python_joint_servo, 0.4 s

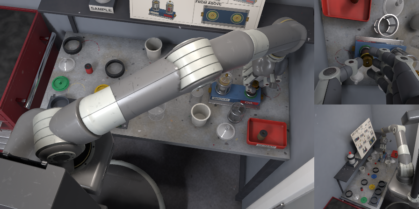R joints 63 58 23 66 -40 74 -159, 504 -518 129, 0 6 -100, -15 99 6, 20, tips 0 -21 175, 30 13 176, 0 23 179, -30 12 176. Torso joints 857. Base. Camera -183 -330 1199, 43 12 -90, 24 -97 -1
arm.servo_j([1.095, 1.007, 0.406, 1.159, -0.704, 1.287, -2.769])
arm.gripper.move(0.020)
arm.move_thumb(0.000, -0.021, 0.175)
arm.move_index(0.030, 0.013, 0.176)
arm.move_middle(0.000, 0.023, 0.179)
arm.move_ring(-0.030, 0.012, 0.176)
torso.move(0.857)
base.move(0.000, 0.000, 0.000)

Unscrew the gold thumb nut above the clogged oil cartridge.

arm.servo_j([1.095, 1.004, 0.407, 1.166, -0.702, 1.283, -2.774])
arm.gripper.move(0.030)
arm.move_thumb(0.000, -0.025, 0.175)
arm.move_index(0.030, 0.018, 0.176)
arm.move_middle(0.000, 0.029, 0.179)
arm.move_ring(-0.030, 0.018, 0.176)
base.move(0.000, 0.000, 0.001)
